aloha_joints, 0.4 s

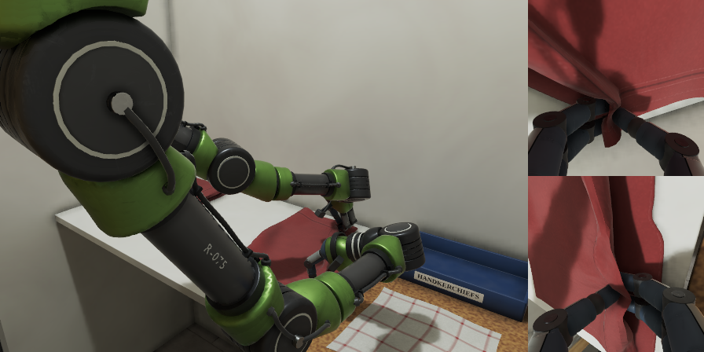R joints -13 25 68 72 -105 82, 532 61 39, -19 49 -85, 46 -72 -52, 0, tips 0 -4 142, 12 6 145, -12 6 145. L joints -6 47 33 -61 -77 -59, 785 283 32, 37 28 -89, -9 96 27, 0, tips 0 5 142, 12 -9 145, -12 -10 146. Torso joints 597. Base. Camera 48 -574 588, 46 82 -34, 87 -49 -1
[-0.109, 0.818, 0.577, -1.063, -1.351, -1.037, 0.00, 0.000, 0.005, 0.142, 0.012, -0.009, 0.145, -0.012, -0.010, 0.146, -0.227, 0.440, 1.178, 1.249, -1.833, 1.433, 0.00, 0.000, -0.004, 0.142, 0.012, 0.006, 0.145, -0.012, 0.006, 0.145, 0.597, 0.000, 0.000, 0.000]

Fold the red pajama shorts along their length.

[-0.109, 0.818, 0.576, -1.064, -1.350, -1.036, 0.00, 0.000, -0.003, 0.138, 0.012, -0.002, 0.141, -0.012, -0.001, 0.142, -0.156, 0.486, 0.950, 1.443, -1.870, 1.289, 0.00, 0.000, 0.018, 0.127, 0.012, -0.014, 0.134, -0.012, -0.013, 0.134, 0.597, 0.000, 0.000, 0.000]
